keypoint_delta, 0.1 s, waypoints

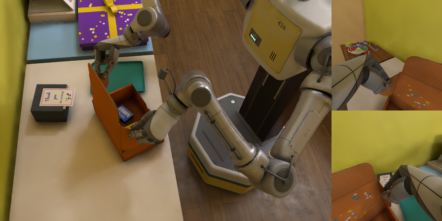R -165 818 670, -23 76 -60, -94 -1 35, 0, tips 17 44 134, 19 62 137, 7 49 67, -11 47 60. L -50 818 456, -63 76 17, 26 0 97, 0, tips 17 -44 134, 17 -58 136, 7 -48 68, -11 -47 60. Base. Camera 1016, 5 84 55, 100 -5 0

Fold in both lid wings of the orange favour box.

R562559515501500500501501499t502513495i501479492m500500500r500500500 L545559541501500500501500500t501488495i503518493m500500501r500500500 B500500500
